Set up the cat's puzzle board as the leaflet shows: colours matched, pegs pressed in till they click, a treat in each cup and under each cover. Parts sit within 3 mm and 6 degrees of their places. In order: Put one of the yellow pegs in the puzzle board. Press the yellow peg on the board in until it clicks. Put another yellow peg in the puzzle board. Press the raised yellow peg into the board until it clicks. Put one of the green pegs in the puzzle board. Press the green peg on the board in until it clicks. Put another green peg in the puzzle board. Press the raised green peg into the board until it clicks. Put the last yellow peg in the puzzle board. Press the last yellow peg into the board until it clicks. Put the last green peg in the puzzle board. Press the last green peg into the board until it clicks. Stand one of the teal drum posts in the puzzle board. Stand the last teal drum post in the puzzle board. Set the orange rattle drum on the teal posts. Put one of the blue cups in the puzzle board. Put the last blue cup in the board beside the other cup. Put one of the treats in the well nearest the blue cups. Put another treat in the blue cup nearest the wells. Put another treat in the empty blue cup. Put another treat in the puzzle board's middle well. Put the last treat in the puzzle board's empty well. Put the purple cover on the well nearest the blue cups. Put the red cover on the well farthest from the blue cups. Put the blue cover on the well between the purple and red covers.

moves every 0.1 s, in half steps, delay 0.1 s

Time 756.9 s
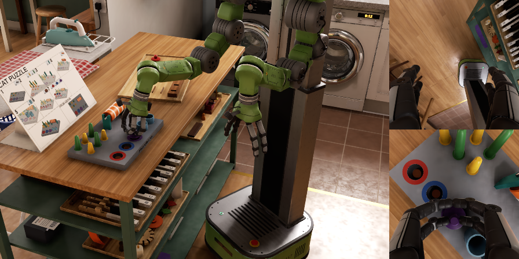C532 R440740631468594485452498588000t518491630i518504630m482516630r482484630e513691696 L544709571500600500442500582126t518574647i518426647m482426647r482574647e587674629

R501508502
R500508503
R500506503
R501504502
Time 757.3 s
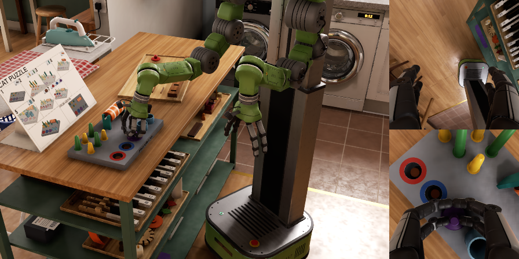C532 R440742631468594485452498588000t518491630i518504630m482516630r482484630e513691696 L544709571500600500442500582126t518574647i518426647m482426647r482574647e587674629

hold
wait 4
Rt500497500i500503499m500500499r500500499
Rt500489501i500514501m500506500r500494500
Rt500483501i500522500m500510500r500490500
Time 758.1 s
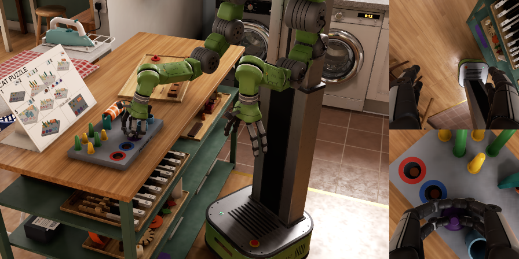C532 R440742630468594485452498588000t518491630i518504630m482516630r482484630e513691696 L544709571500600500442500582126t518574647i518426647m482426647r482574647e587674629

Rt500484502i500521501m500510501r500490501
Ri500513500
Rm500503500
Rt500500499i500501500r500499500
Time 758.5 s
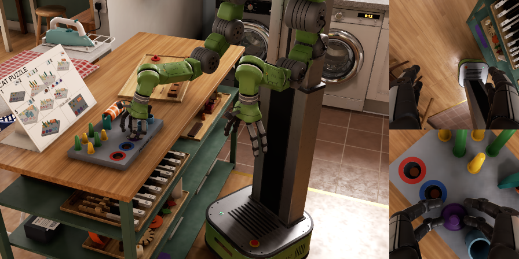C532 R440742630468594485452498588037t518473632i518526631m482526631r482474631e513691696 L544709571500600500442500582126t518574647i518426647m482426647r482574647e587674629

Rt500501498
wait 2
R501496502
R501492502
R501484502
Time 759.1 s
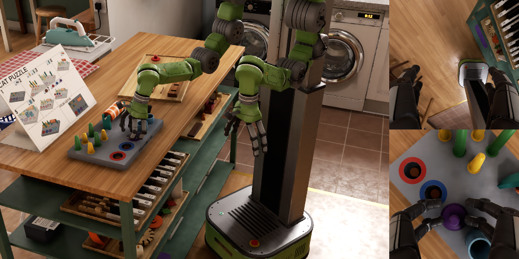C532 R440742630468594485452498588038t518473630i518527631m482527631r482473631e513691696 L544709571500600500442500582126t518574647i518426647m482426647r482574647e587674629

R501476502
R500468503
R501462504
R493450518500504500500
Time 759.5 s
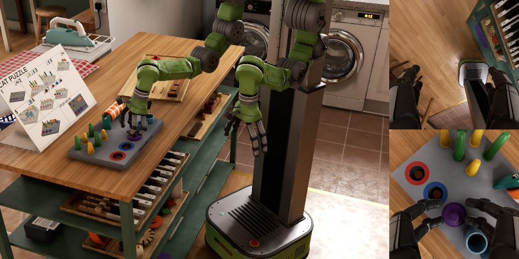C532 R440737631468594485452498588038t518473630i518527631m482527631r482473631e513690695 L544709571500600500442500582126t518574647i518426647m482426647r482574647e587674629

R485438536500508500500
R474440562502512499500
R464452585503518498500
R458464600502522499500
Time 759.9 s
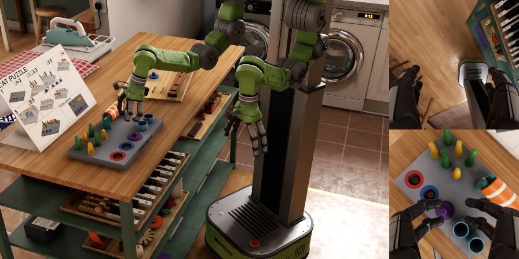C532 R436725640468594487458498591038t518473630i518527631m482527631r482473631e512688697 L544709571500600500442500582126t518574647i518426647m482426647r482574647e587674629

R459472604502522499500
R459478609503524498500
R461482607503524498500
R462488609503524500500
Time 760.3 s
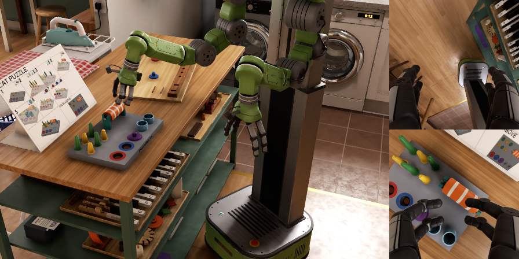C532 R428720662467594493474498596038t518473630i518527631m482527631r482473631e510687704 L544709571500600500442500582126t518574647i518426647m482426647r482574647e587674629

R465490609503524500500
R468492610502526499500
R468492610500526500500
R471494610501524502500
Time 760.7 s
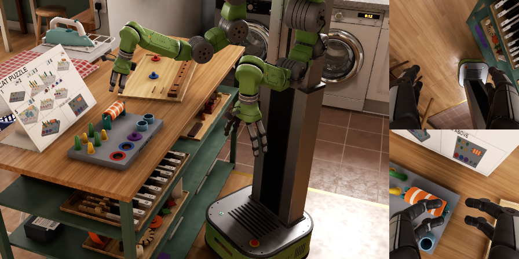C532 R420718685467594499491498600038t518473630i518527631m482527631r482473631e508686711 L544709571500600500442500582126t518574647i518426647m482426647r482574647e587674629

R475496612503524500500
R479498611503526500500
R482498612501526502500
R485498612501526502500
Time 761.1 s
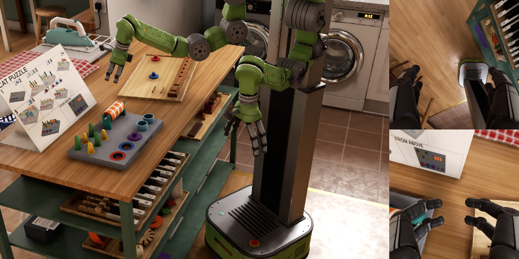C532 R414717711467594506512497599038t518473630i518527631m482527631r482473631e506686719 L544709571500600500442500582126t518574647i518426647m482426647r482574647e587674629

R487498612501524502500
R492500612502524503500
R496502614502524503500
R500502613501524502500
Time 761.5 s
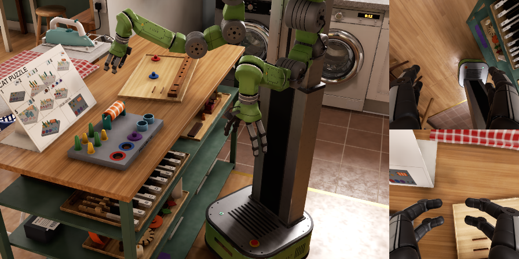C532 R412718735467594512529497596038t518473630i518527631m482527631r482473631e505686725 L544709571500600500442500582126t518574647i518426647m482426647r482574647e587674629

R505502612501524502500
R510504613502526503500
R513504613502526503500
R519504611502524503500
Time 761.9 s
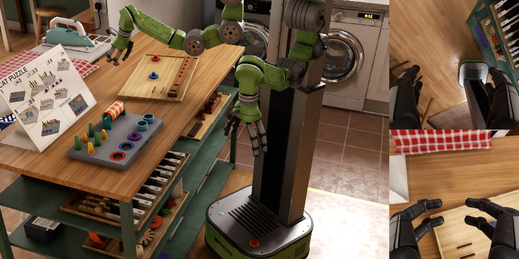C532 R413719757469593518544498590038t518473630i518527631m482527631r482473631e504686731 L544709571500600500442500582126t518574647i518426647m482426647r482574647e587674629

R523506610502522503500
R528508609502522503500
R529506608502524503500
R535508606504524505500
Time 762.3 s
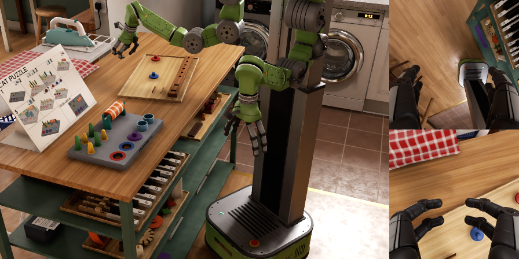C532 R418720780470593523558498581038t518473630i518527631m482527631r482473631e505687738 L544709571500600500442500582126t518574647i518426647m482426647r482574647e587674629

R540510605504524505500
R544510605504522505500
R547512602504522505500
R552514598504522505500
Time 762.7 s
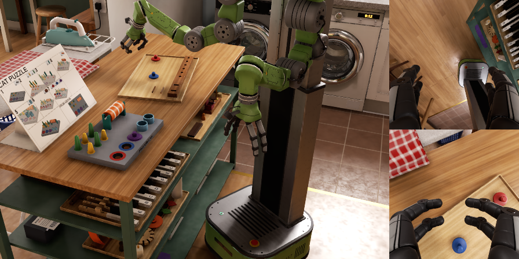C532 R426723803472591530571499570038t518473630i518527631m482527631r482473631e506687745 L544709571500600500442500582126t518574647i518426647m482426647r482574647e587674629

R557518598505522504500
R559520594505522504500
R561526590505522504500
R558530579505520504500
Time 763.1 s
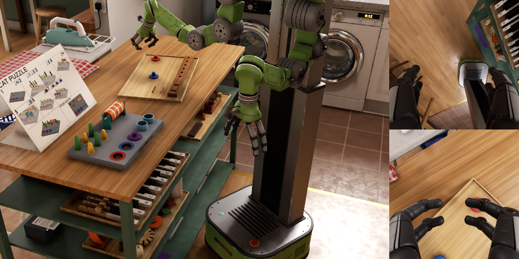C532 R438727823475590536581500558038t518473630i518527631m482527631r482473631e510689751 L544709571500600500442500582126t518574647i518426647m482426647r482574647e587674629

R551532564504516502500
R541534547504512502500
R527534532502508503500
R516530518501504502500
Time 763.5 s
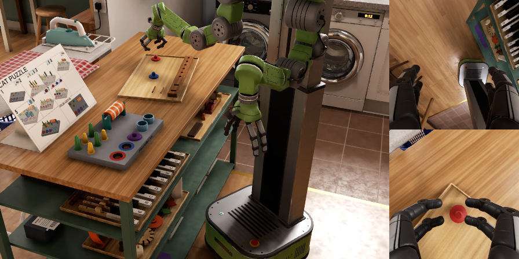C532 R447735836477589540587500549038t518473630i518527631m482527631r482473631e513690755 L544709572500600500442500582126t518574647i518426647m482426647r482574647e587674629

R509520506
R506510501
hold
hold
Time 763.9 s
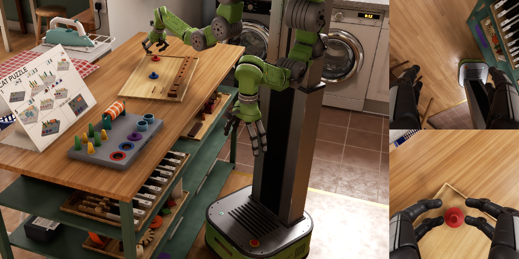C532 R448739838478588541588500548038t518473630i518527631m482527631r482473631e514691755 L544709571500600500442500582126t518574647i518426647m482426647r482574647e587674629

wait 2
R503498498
R505498496
hold
R503496498
hold
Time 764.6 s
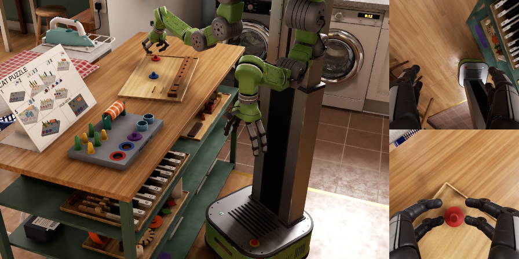C532 R449739837477588541588500548038t518473630i518527631m482527631r482473631e514692755 L544709571500600500442500582126t518574647i518426647m482426647r482574647e587674629

hold
R502508499500502500500t500505500i500495500m500495500r500505500
R503516498503502500500
R503524498i500495500m500495500r500505500
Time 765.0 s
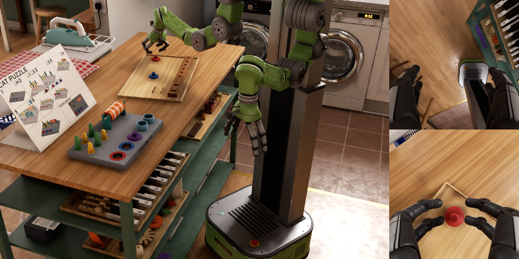C532 R449739837478588541588500548037t518474630i518526631m482526631r482474631e514692755 L544709571500600500442500582126t518574647i518426647m482426647r482574647e587674629

R503526498500500500500t500502500i500495500m500495500r500505500
R502520499t500502500i500495500m500495500r500505500
R502514499t500502500i500495500m500495500r500505500
R502506499t500503500i500495500m500495500r500505500
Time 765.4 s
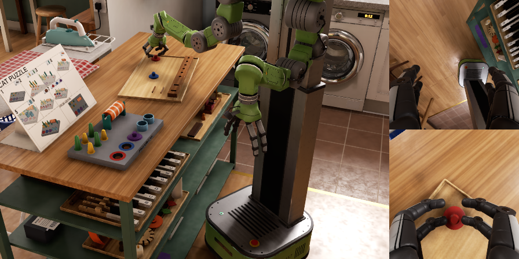C532 R449744837478588542588500547026t518478630i518520631m482520631r482480631e514693754 L544709571500600500442500582126t518574647i518426647m482426647r482574647e587674629

Rt500504500i500495500m500495500r500505500
Rt500504500i500495500m500495500r500505500
Rt500504500i500495500m500500499r500500499
Rt500504500i500495500m500501499r500499499
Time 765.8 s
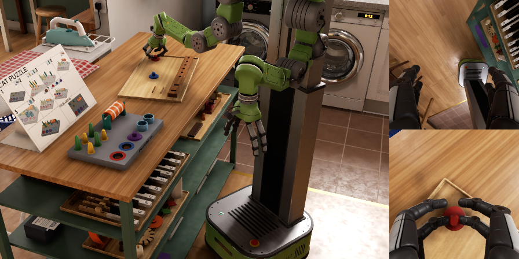C532 R449745837478588542588500547016t518482630i518514631m482516631r482484631e514693754 L544709571500600500442500582126t518574647i518426647m482426647r482574647e587674629

R503500500t500504500i500495500
Rt500504500i500495500
Rt500504500i500495500
Rt500504500i500495500
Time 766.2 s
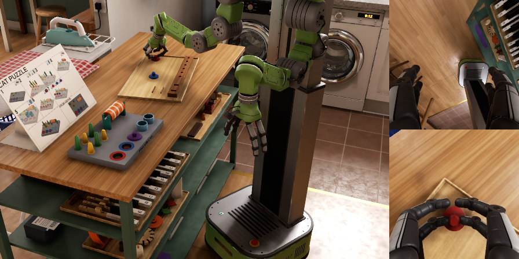C532 R449746837478588542588500547006t518487631i518509631m482517630r482483631e514693754 L544709571500600500442500582126t518574647i518426647m482426647r482574647e587674629

Rt500504500
Rt500503500
Rt500504500
R502494499
R502488499t500504500i500499499
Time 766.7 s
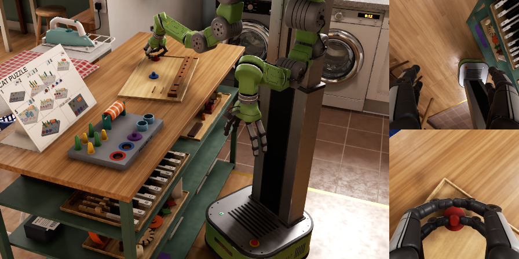C532 R449746837478588542588500547000t518492631i518505631m482517630r482483631e514693754 L544709571500600500442500582126t518574647i518426647m482426647r482574647e587674629

R503482500t500500498i500496497m500497499r500503499
R504478499t500500498i500495497
R503474498t500501498i500494497m500496499r500504499
R502474499
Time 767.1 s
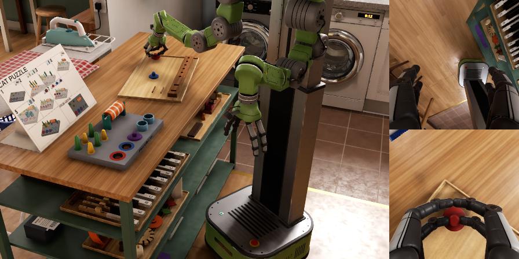C532 R449743837478588542588500547000t518492631i518505631m482516630r482483630e514693754 L544709571500600500442500582126t518574647i518426647m482426647r482574647e587674629

R503482500
hold
hold
hold
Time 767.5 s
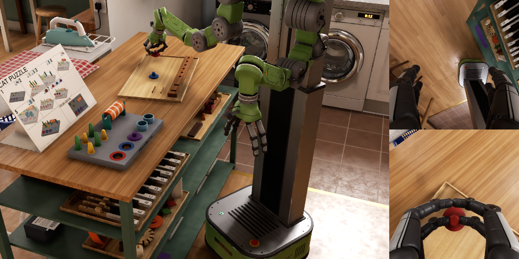C532 R449739837478588542588500547000t518492631i518504631m482516630r482484631e514692754 L544709571500600500442500582126t518574647i518426647m482426647r482574647e587674629

R497480490500498500500t500502499
R493462475500496500500
R484456452499492498500
R478460431498488497500i500497498
